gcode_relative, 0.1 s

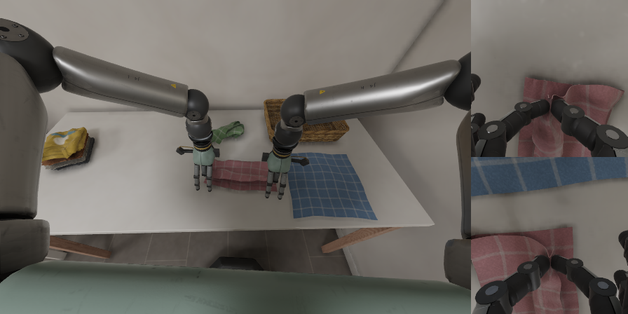R 468 -128 55, -4 1 -100, -100 6 4, 0, tips 0 -9 146, 23 78 145, 0 8 147, -23 78 145. L 488 129 54, -3 1 -100, 100 -7 -3, 0, tips 0 10 144, 23 -78 145, 0 -7 145, -23 -78 145. Base. Camera 131 3 611, 61 3 -79, 4 -100 0

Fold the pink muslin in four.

T1 G91 G1 X-3.2 Y0.3 Z-6.3 A0.5 B0.5 C0.1 S0.0
T2 G91 G1 X-2.6 Y0.8 Z-5.7 A0.0 B0.2 C0.1 S0.2
